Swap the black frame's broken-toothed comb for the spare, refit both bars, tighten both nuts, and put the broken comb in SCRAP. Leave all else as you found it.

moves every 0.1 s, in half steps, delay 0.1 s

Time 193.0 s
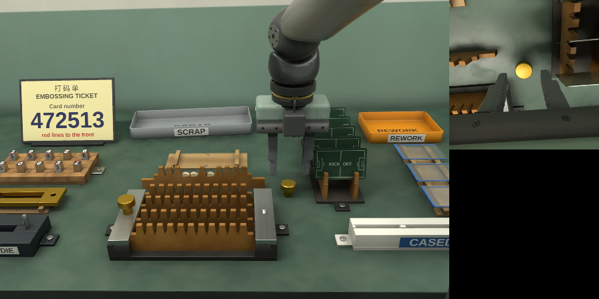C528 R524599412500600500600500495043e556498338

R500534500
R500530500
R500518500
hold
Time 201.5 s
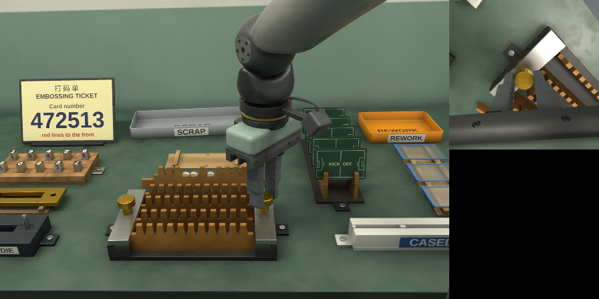C528 R512596388500600500429500429025e556493323

R500506500500512500500e487500495
R500504500500512500500e479500490
R500504500500510500500
hold
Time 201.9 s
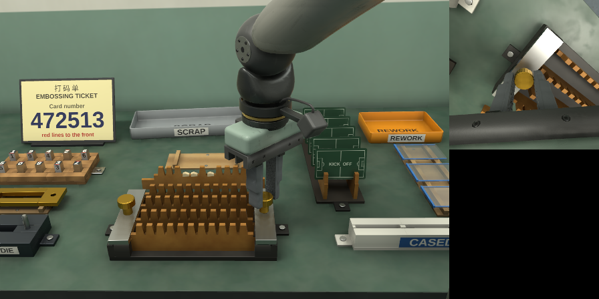C528 R512596388500600500423500436025e554493322

hold
R500504500500500500510
R500504500500500500508
hold
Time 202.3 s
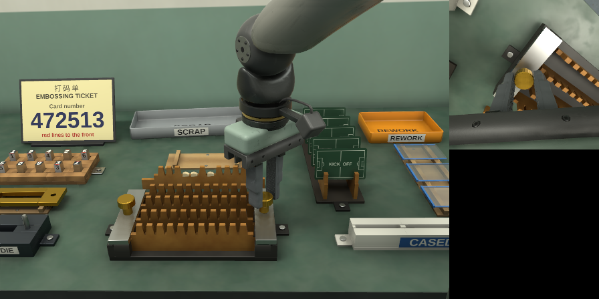C528 R512596388500600500422500437030e554493321

hold
R500500500500494500500
R500500500500456500500
R500500500500410500500
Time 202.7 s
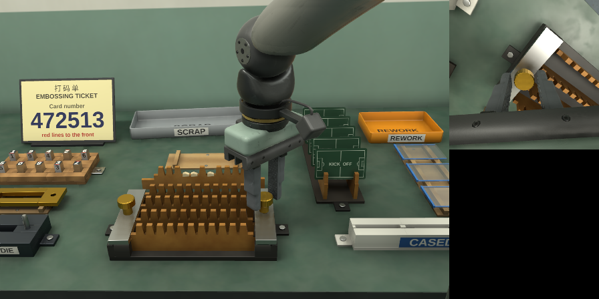C528 R512596388500600500423500436033e554493322

R500500500500388500500
R500500500500382500500
R500500500500382500500
R500500500500382500500
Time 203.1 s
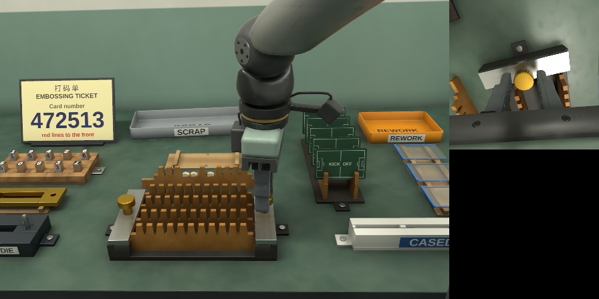C528 R512596388500600500490500401033e554493322

R500498500500382500500
R500498500500382500500e496500496
R500500500500382500500
R500502500500382500500
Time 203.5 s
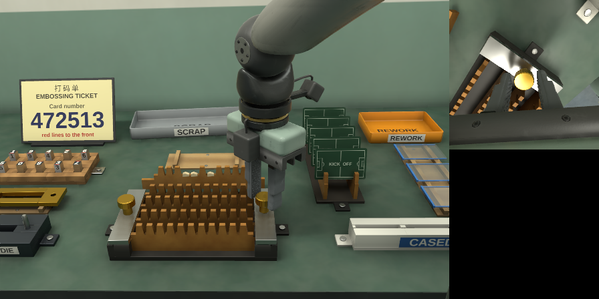C528 R512596388500600500571500430033e554493322

R502500502500382500500
R500498500500382500500
R498500500500382500500
R500500500500382500500
